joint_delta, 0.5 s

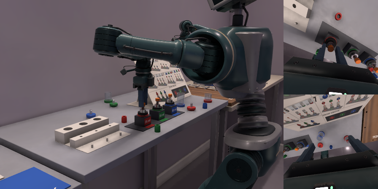R joints 96 65 -78 107 -82 106 -136, 419 -317 217, 0 0 -100, -1 -100 0, 110. L joints 103 43 -107 124 -86 78 -86, 361 141 100, 0 0 -100, 26 -97 0, 31. Torso joints 405. Base. Camera -346 1084 406, 59 -78 -22, -80 -60 0

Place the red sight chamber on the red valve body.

R436647479602463427507448 L543528513498548527464500 B500500500
